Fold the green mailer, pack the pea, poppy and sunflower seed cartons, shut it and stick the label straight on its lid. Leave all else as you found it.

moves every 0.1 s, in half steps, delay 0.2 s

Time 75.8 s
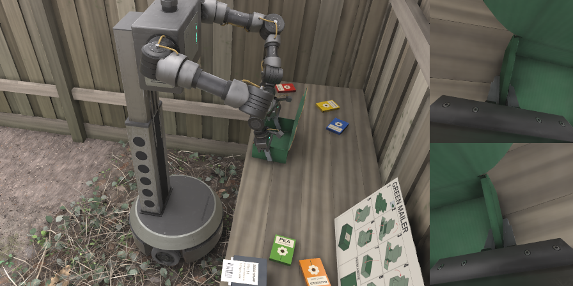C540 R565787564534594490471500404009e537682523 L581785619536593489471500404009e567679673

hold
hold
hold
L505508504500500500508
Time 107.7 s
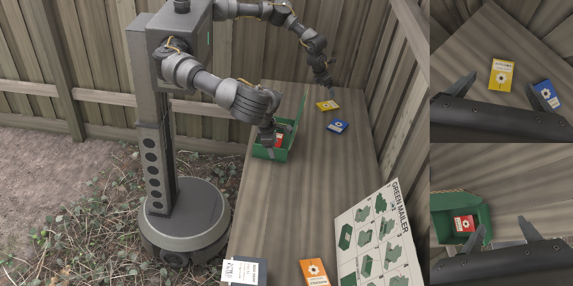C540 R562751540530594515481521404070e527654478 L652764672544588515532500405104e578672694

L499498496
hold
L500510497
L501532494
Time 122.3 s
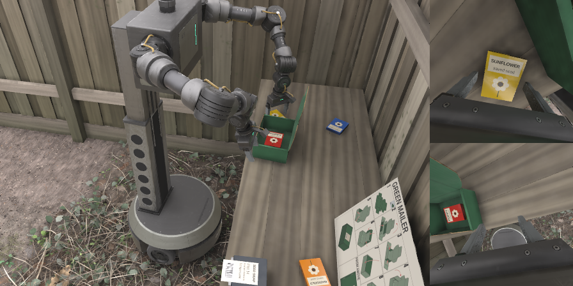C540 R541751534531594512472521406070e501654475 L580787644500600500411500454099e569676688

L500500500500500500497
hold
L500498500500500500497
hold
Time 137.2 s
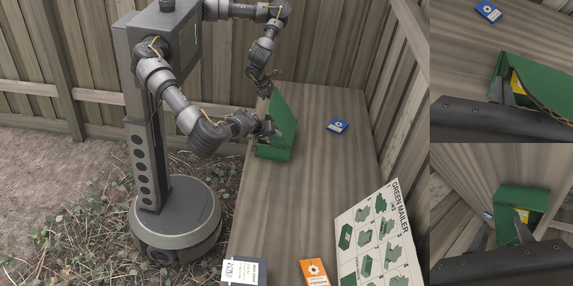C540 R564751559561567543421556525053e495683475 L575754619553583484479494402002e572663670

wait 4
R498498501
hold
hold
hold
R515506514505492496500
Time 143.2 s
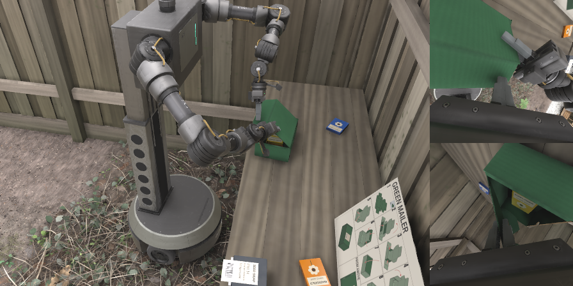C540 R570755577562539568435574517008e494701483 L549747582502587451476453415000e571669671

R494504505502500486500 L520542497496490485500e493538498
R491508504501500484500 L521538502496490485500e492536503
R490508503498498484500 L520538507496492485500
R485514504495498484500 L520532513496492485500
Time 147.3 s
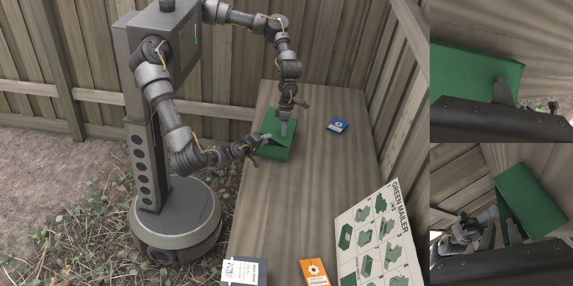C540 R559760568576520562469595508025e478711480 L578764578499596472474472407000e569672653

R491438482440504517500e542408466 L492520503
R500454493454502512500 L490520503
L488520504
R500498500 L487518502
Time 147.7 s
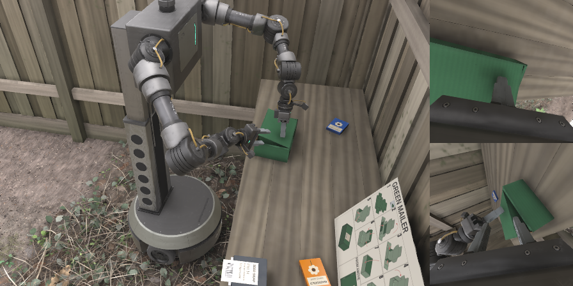C540 R556752562577542549461591483050e480699473 L577766578500596472474473407000e568673653

L487516502
L491514502
L496510501
L498508501
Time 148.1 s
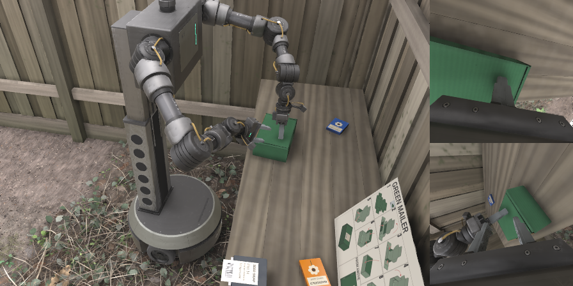C540 R556749562576548544459588475050e482695473 L575769578499596472474472407000e568675653

hold
hold
hold
hold
hold
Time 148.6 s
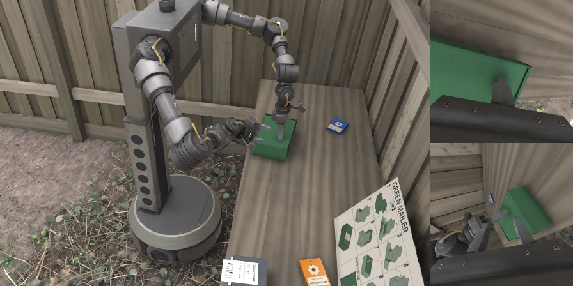C540 R556749562576548544459588475050e482695473 L575769578500596471474472408000e568676653

hold
R502502499
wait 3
L500464503e506468505
L500424510500500500510
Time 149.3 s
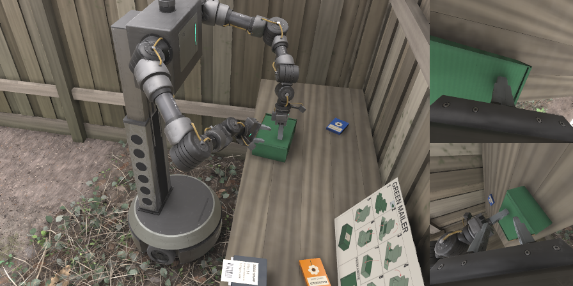C540 R556749561576548544459588475050e482695473 L575769578500596471474472408000e568676653

L501410532500500497500
R498498501 L496436561501498494525
L491464592501498492500
L491482612502498489517
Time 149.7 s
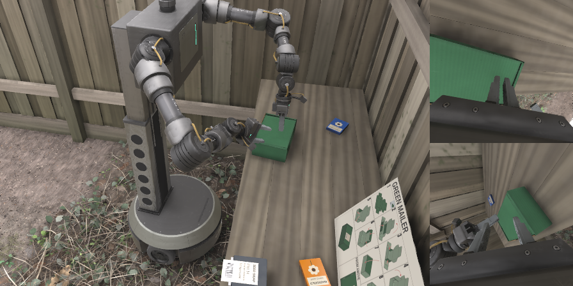C540 R556750561576548544459588475050e482695473 L575756584501596472474473407023e571666661

L490492620502498489500
L489492618502498489516e497486610
L487492620502498489500e491482612
L487492620502498489516e483486610
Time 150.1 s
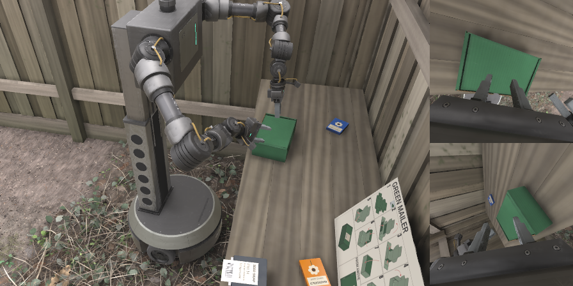C540 R556749562576548544459588475050e482695473 L573753604509596472473475407047e572663677

L489494618502498489500e477490612
L490494613502498489500
L494496575
L496500531500500497500
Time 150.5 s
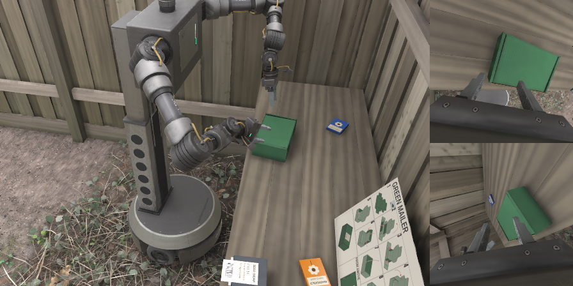C540 R556749561576548544459588475050e482695473 L571751627517595473473478406070e569661699

hold
hold
hold
hold
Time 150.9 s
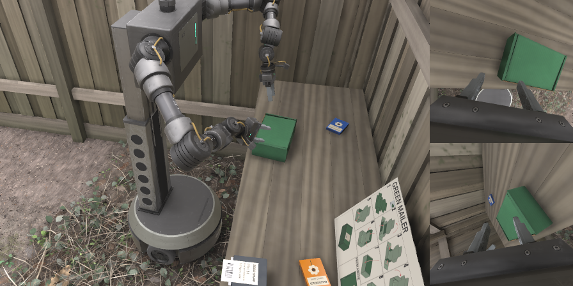C540 R556749561576548544459588475050e482695473 L570751634519594473472479406070e566660708

B500500499
B500500491
B500500475
L499498496 B500500457
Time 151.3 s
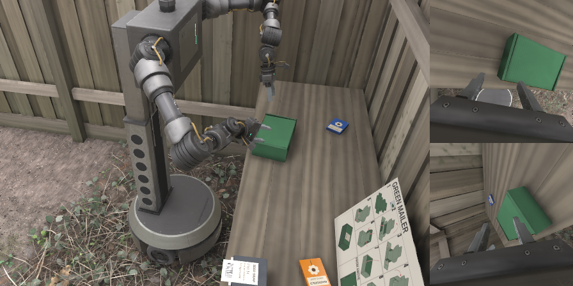C540 R556749561576548544459588475050e482695473 L570751634519595473472479406070e566660708

R498500494 L500498493 B500500442
B500500433
B500500431
B501500433
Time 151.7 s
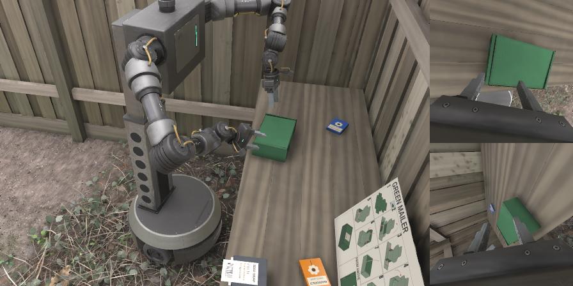C540 R546749544582548532456588481050e459695468 L571751613515595471458479412070e579660687

B501500440
B501500453
B500500469
L500500503 B500500486
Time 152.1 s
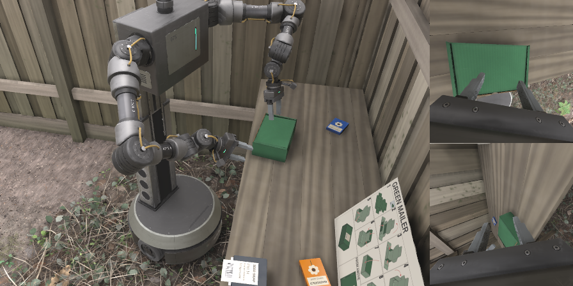C540 R533749529586548519453588489050e438695467 L569751593510595469445479419070e587660668

R501500504 L502500506
L502500506
hold
R502500499
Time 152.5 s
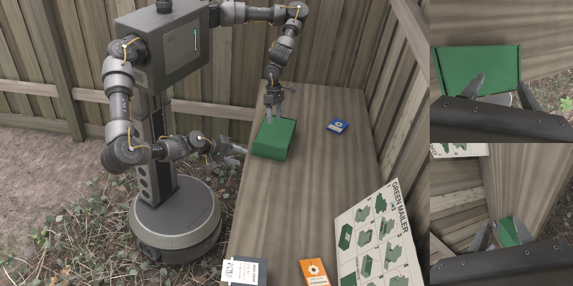C540 R529749526586548515453588491050e429695468 L568751589509595469442479422070e590660659

hold
hold
hold
hold
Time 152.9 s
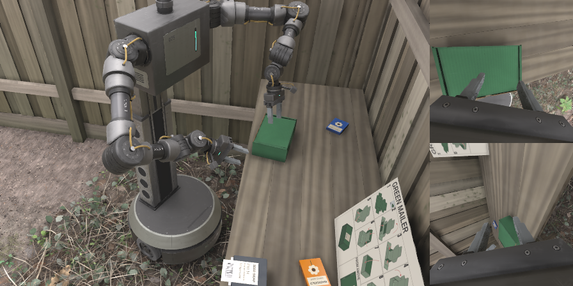C540 R530749525586548515453588491050e430695468 L568751589509595469442479421070e590660660

R489498448500504503500
R474494395501508504500
R463492358501510504500
R460492357501510504503e426438478
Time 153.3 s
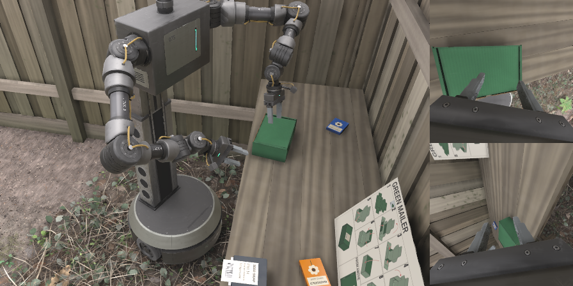C540 R528749517586549513451587492050e425691465 L568751589508595468442479421070e590660660

R464492359501512504500e435442484
R467492362499512506500
R468492364499512506500
R467492362499510506500
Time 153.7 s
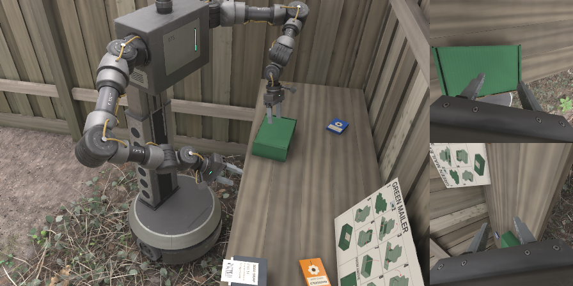C540 R521748492586551508449586495053e414682462 L568751589509595469442479421070e590660660

R464492362501510504500
R464492362501510504503e472470499
R464492362501512504500
R466492361499512506504
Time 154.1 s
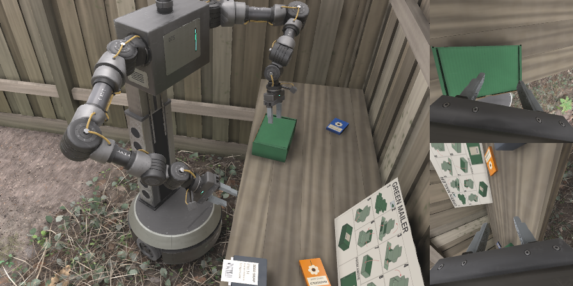C540 R514746462584554501446584500053e403674462 L568751589509595469442479421070e590660660

R466494365499512506500
R467490362499512506500
R466492361499512506500
R467492370501510504500
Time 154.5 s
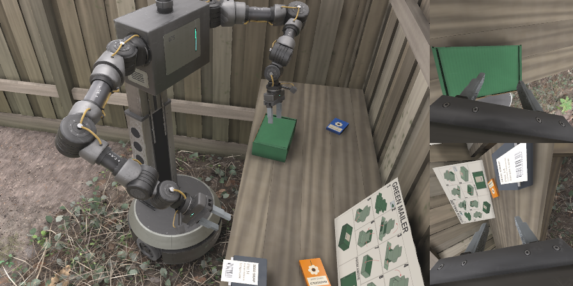C540 R508745438582557496443582503057e401672462 L568751589509595469442479421070e590660660

R478494414500506503500
R491498464
hold
hold
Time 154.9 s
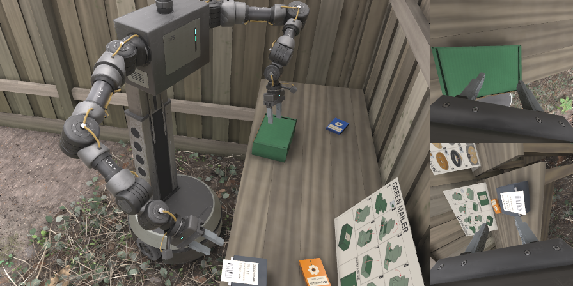C540 R503743417580559492442581507057e404671461 L568751588509595469442479421070e590660660

hold
hold
R503528498500502490496e507524502
R503556498497502480491e513552508
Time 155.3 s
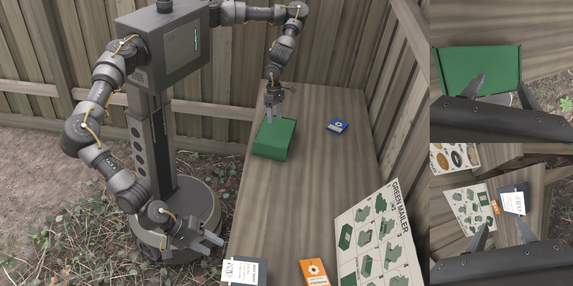C540 R503743417580559491441581506057e404671461 L568751589509595469442479421070e590660660

R502578499496500475500
R503572498496500475497
R506566498498500477500
R509556498498502481500
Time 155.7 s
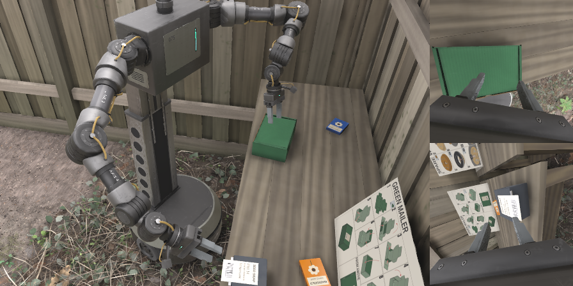C540 R503756416588547490454588505045e408684463 L568751589509595469442479421070e590660660

R519544498498502487500
R529532498
R538520497
R536516495
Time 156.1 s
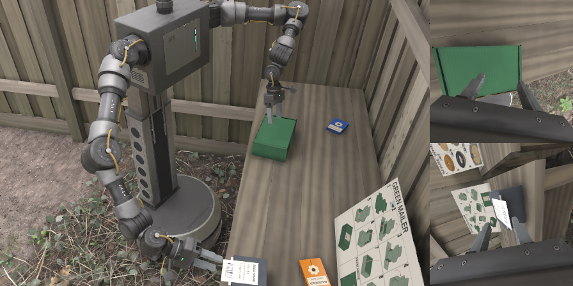C540 R506764416592538489462592504045e413696467 L568751589509595469442479421070e590660660

R526510498
R512504499500500500500
hold
R497500500500500500460
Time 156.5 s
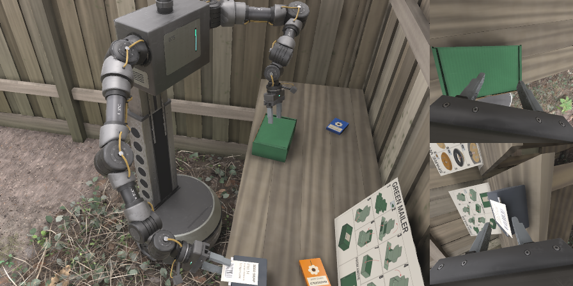C540 R512767415592538489462593504045e422701470 L568751589509595469442479421070e590660660

R498500501500500500460
R500500500500500500460
R500498500500500500460
R500500500500500500473
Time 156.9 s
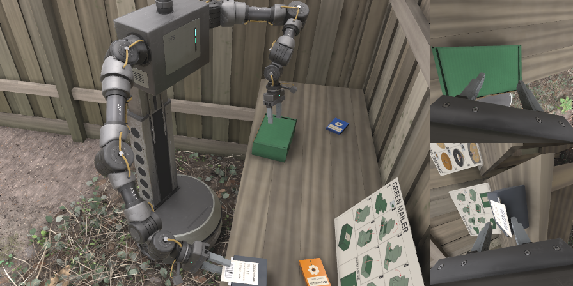C540 R512767415592538489462593504027e422701470 L568751589509595469442479421070e590660660

hold
hold
hold
hold
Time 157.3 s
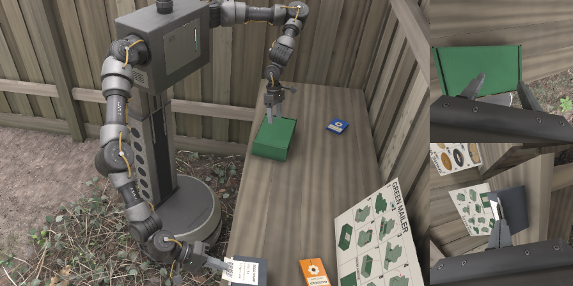C540 R512767415592538489462593504000e422701470 L568751589509595469442479421070e590660660

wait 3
R491488502
R480476503
R468462504
R464448505
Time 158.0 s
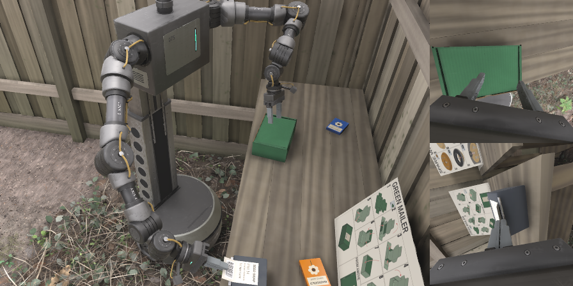C540 R511766415592538489462593504000e419699468 L568751589509595469442479421070e590660660

R461428504
R461410504
R462392503
R466390505e428416491
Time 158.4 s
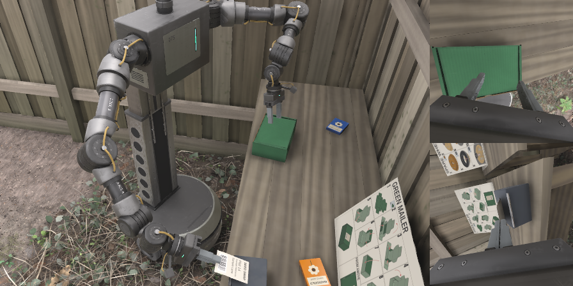C540 R504755416592538489462593504000e406687464 L568751589509595469442479421070e590660660

R476422505e456442495
R490468503e480476500
Re500498500
hold
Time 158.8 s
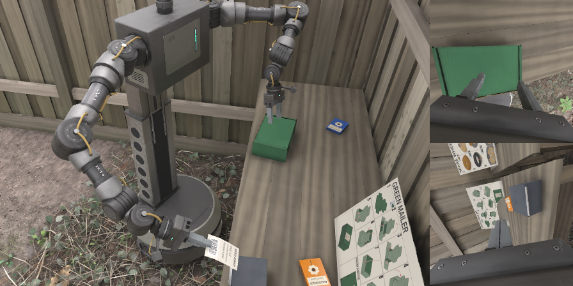C540 R498738417592538488462593504000e396675463 L568751589509595469442479421070e590660660

hold
B498500504
B492500517
B483499535
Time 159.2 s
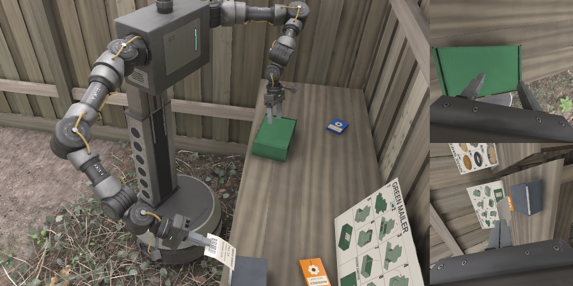C540 R498738417592538489462593504000e396675463 L568751588509595469442479421070e590660660

R502496506 L499498506 B475499553
B469498565
R500492507 L497498510 B466498570
B465498572
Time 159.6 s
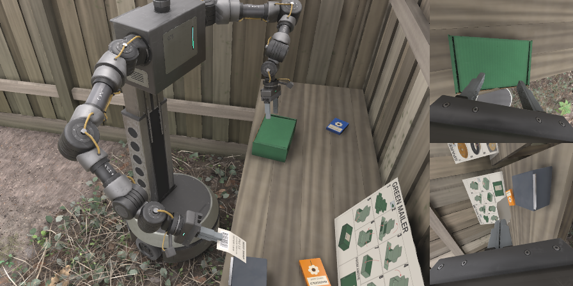C540 R513738428593538499462593501000e408675464 L564751606512595470450479416070e575660683

B468498566
B474498555
L502500496 B481499538
R502504496 B490500519
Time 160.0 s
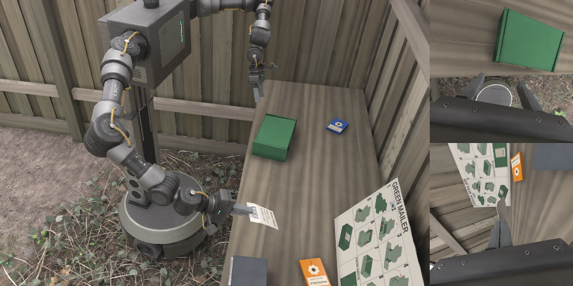C540 R536737453591538516463593493000e426675467 L552751638518594472467479408070e549660714

R499504496 L504500495
R498504494 L502500493
hold
hold
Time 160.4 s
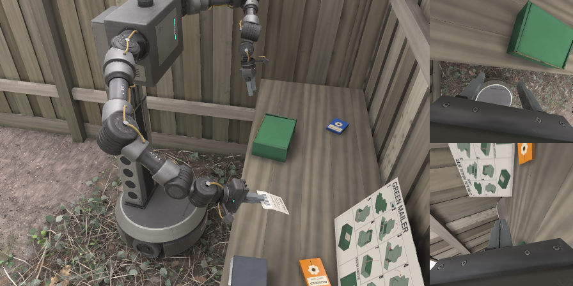C540 R541737460590538521463593491000e430675468 L547751646519594473472479406070e543660720

hold
hold
hold
hold
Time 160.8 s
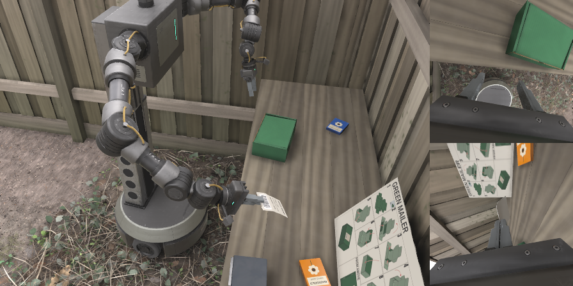C540 R541737459590538521463593491000e429675468 L548751645519595473472479406070e544660719

R510502547501506502500 L514500489500502503494
R520502597500512503500 L527502480499502506487
R527500630500514503500 L535502474498502507500
R527502630500514503500 L536504475496504508486
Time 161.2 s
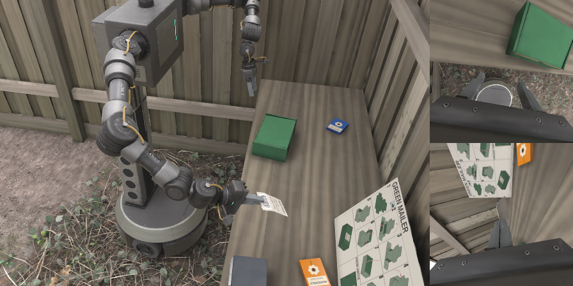C540 R541738461590538520463592492000e429675468 L549751644518595473472479406070e544660719

R528504627501514504500e532510506 L535502474496504508500
R526506625501516504500e546518511 L534502472498504507494
R528504627501516504500e556524515 L534500472498502507500
R525504626500516503500e566530521 L535502474498502507493
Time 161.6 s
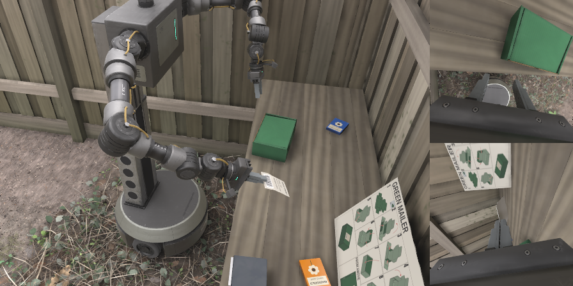C540 R547738486591540511460592496000e431676468 L556752639513595471471476407051e545661715

R526502625500514503500e573536528 L535502474498504507500
R526502625500514503500e583542538 L535502474498504507494
R528502627501516504500 L537502472498504507500
R526504628501516504500 L535502474498502507494
